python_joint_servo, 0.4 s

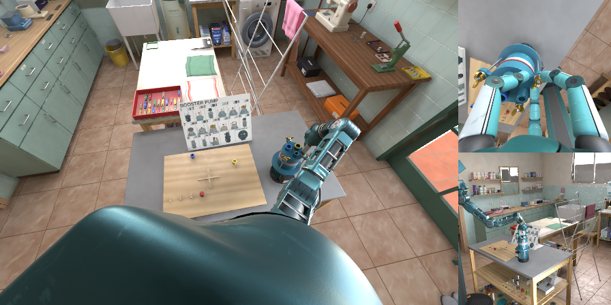R joints 7 40 70 29 -82 136, 636 -12 280, 0 1 -100, -76 -65 0, 25, tips 0 -20 153, 18 10 151, -19 11 153. Torso joints 833. Base. Head 34 57. Camera 88 39 934, 45 31 -84, 56 -83 0
arm.servo_j([0.116, 0.706, 1.229, 0.499, -1.435, 2.381])
arm.gripper.move(0.025)
arm.move_thumb(0.000, -0.020, 0.153)
arm.move_index(0.018, 0.010, 0.151)
arm.move_middle(-0.019, 0.011, 0.153)
torso.move(0.833)
base.move(0.000, 0.000, 0.000)
head.move(0.600, 0.999)

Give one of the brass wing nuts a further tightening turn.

arm.servo_j([0.103, 0.686, 1.269, 0.435, -1.399, 2.496])
arm.gripper.move(0.010)
arm.move_thumb(0.000, -0.021, 0.153)
arm.move_index(0.015, 0.009, 0.154)
arm.move_middle(-0.011, 0.006, 0.149)
